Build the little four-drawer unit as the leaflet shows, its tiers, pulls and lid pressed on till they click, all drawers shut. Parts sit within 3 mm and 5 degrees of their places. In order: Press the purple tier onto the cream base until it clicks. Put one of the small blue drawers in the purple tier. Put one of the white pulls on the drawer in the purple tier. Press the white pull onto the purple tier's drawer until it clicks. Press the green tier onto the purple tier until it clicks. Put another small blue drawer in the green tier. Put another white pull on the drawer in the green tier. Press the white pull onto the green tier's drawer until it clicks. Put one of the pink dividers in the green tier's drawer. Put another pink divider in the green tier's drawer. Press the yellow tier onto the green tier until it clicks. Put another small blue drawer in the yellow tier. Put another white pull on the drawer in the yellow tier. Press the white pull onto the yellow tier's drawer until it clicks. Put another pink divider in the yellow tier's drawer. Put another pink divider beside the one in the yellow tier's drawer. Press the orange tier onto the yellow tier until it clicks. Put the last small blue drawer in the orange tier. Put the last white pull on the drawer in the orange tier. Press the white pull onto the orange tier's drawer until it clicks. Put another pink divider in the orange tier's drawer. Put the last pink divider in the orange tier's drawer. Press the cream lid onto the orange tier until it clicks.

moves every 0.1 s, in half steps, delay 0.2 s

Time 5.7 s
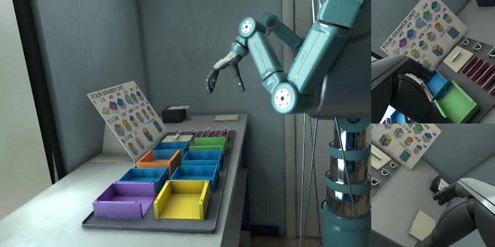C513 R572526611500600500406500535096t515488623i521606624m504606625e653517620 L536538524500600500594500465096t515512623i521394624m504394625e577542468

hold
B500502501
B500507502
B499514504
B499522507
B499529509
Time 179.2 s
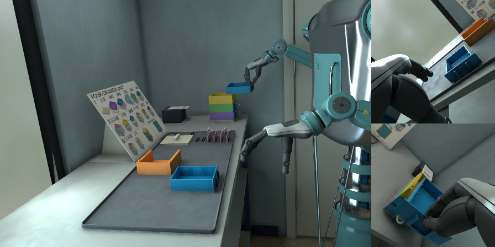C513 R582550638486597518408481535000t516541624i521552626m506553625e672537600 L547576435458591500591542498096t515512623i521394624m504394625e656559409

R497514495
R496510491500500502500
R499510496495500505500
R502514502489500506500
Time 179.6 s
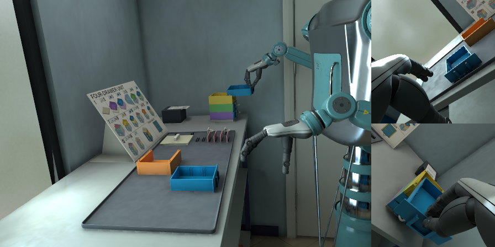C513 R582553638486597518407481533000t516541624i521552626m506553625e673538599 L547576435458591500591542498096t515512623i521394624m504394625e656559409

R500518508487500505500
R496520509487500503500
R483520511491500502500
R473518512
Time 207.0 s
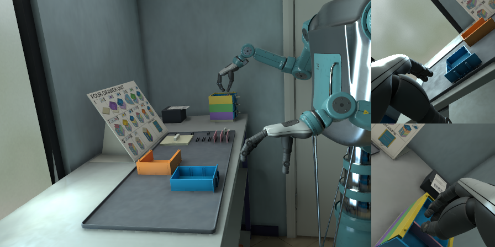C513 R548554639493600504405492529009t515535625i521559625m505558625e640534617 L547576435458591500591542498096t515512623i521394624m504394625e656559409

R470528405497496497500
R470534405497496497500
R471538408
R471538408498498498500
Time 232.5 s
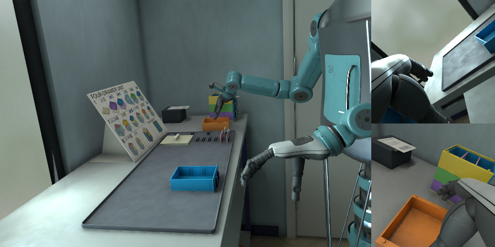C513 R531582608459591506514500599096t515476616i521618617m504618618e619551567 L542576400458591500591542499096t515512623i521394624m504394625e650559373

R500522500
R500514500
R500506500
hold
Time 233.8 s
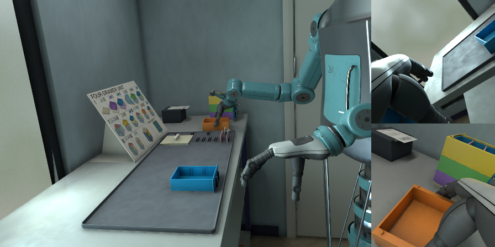C513 R531589608458590506514500599096t515481619i521614620m504612623e620552566 L542576400458591500591542499096t515512623i521394624m504394625e650559373

Rt501530507i499477507m500489501
Rt501542506i499470506m500484501
R500494500m500484501
R500480500t501541504i499470505m500482502
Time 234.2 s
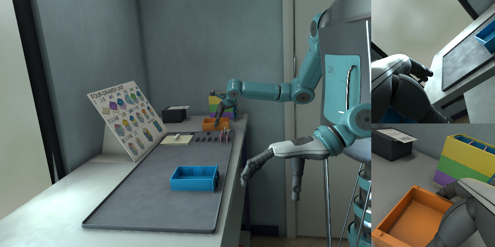C513 R531589608458590506514500599096t515482619i521610622m504609624e620552566 L542576399458591500591542499096t515512623i521394624m504394625e650559373

R500460500
R500446500
R500442500
R500442500
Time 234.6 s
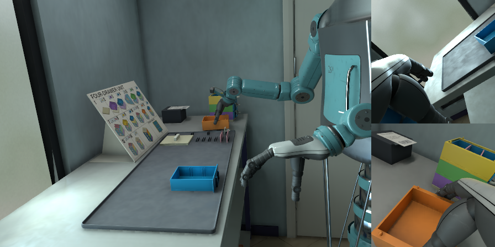C513 R531585608458590506514500599096t515484620i521609622m504609623e619552567 L542576400458591500591542499096t515512623i521394624m504394625e650559373

R500456500
R500478500t499538503i499469506m501480502
hold
hold
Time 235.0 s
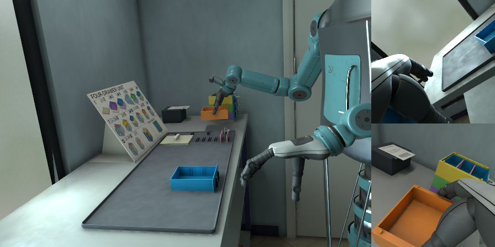C513 R531573608458590506514500599096t516485621i521611621m504610624e618550569 L542576400458591500591542499096t515512623i521394624m504394625e650559373

hold
R505474503500502500500t498536502i499466506m500478502
R511446506500504500500e498482520
R519422516500506500500
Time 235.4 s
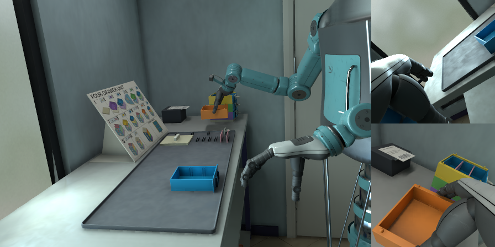C513 R531572608458591506514500599096t516486622i521613620m504612623e618549569 L542576400458591500591542499096t515512623i521394624m504394625e650559373

R525412526500508500500
R530412541500508500500
R534422559500508500500t497535502i499465506m501477502
R539442576500508500500
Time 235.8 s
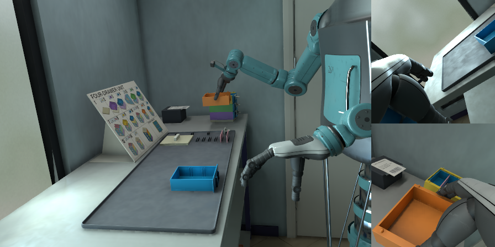C513 R536555612458590508519500598096t516486622i521613620m504612623e617545574 L542576400458591500591542499096t515512623i521394624m504394625e650559373

R540462587500508500500e512468527
R539482594500508500500e515472524
R538494596500508500500e513476517
R538506596500508500500
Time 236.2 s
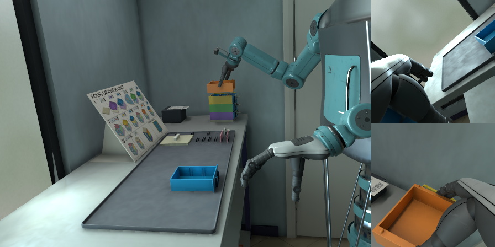C513 R544544629458590510525501597096t516486622i522612621m505612623e618538580 L542576400458591500591542499096t515512623i521394624m504394625e650559373

R536516590500508500500t497534502i499464506m500476502
R529522574502506500500
R521520554502506500500
R512512529
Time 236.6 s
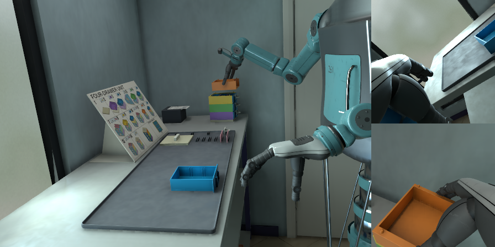C513 R551546649459590511530502595096t516486622i522612621m505612623e620534583 L542576400458591500591542499096t515512623i521394624m504394625e650559373

R504504509
hold
Rt497533502
hold
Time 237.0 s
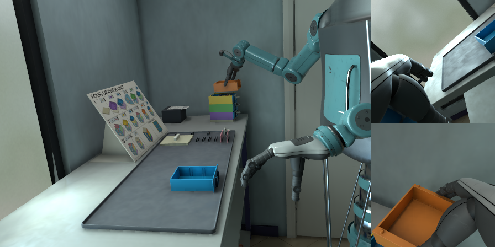C513 R554549654459590512532501595096t515486622i522612621m505612623e620533583 L542576400458591500591542499096t515512623i521394624m504394625e650559373

hold
R489500495
R477502491
R474502488t498532502i498463506m500475502
R476502489500502502500
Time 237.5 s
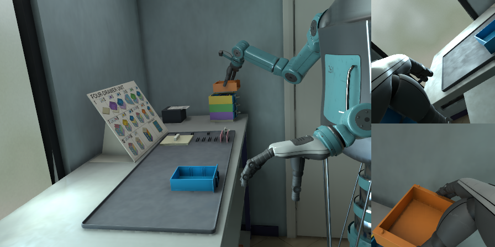C513 R552549653459590513532501595096t515486622i522612621m505612623e619533583 L542576400458591500591542499096t515512623i521394624m504394625e650559373

R477502491
R481506492
R489510495
R497512497t498531502
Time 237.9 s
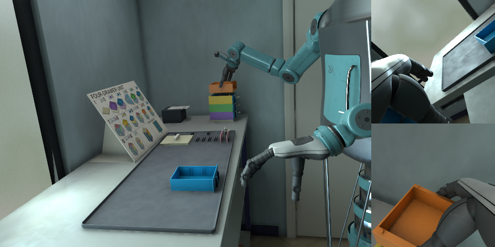C513 R547549651458590513533502595096t515486622i522612621m504612623e616533583 L542576400458591500591542499096t515512623i521394624m504394625e650559373

R500512500
R502510500e508500502
R502506498
R501502496
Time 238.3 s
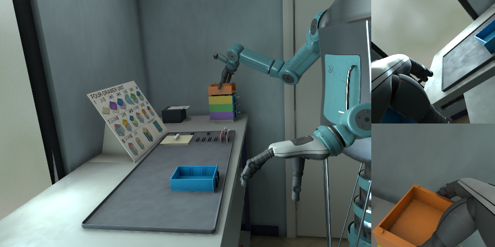C513 R546552651458590513533502595096t515486622i522612621m504612623e615534582 L542576400458591500591542499096t515512623i521394624m504394625e650559373

R497502497t497530502i499462506
hold
R498502502
R499502504
